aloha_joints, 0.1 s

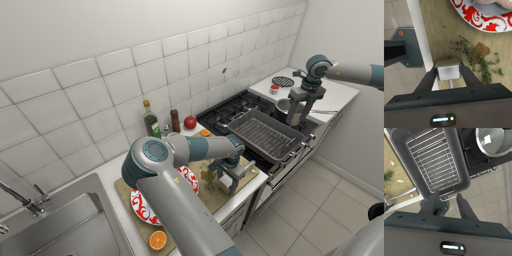R joints 128 61 -111 108 -69 97 -113, 520 -388 230, -1 0 -100, -37 -93 0, 56. L joints 113 15 -119 113 -76 62 8, 502 19 43, 0 0 -100, 99 14 0, 70. Torso joints 697. Base. Camera 190 346 788, 66 -35 -67, -51 -86 -4
[1.980, 0.255, -2.070, 1.978, -1.326, 1.078, 0.132, 0.54, 2.242, 1.067, -1.938, 1.893, -1.203, 1.696, -1.968, 0.44, 0.697, 0.000, 0.000, 0.000]

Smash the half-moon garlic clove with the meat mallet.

[1.986, 0.248, -2.066, 1.972, -1.313, 1.090, 0.129, 0.54, 2.242, 1.067, -1.938, 1.893, -1.203, 1.696, -1.968, 0.44, 0.697, 0.000, 0.000, 0.000]
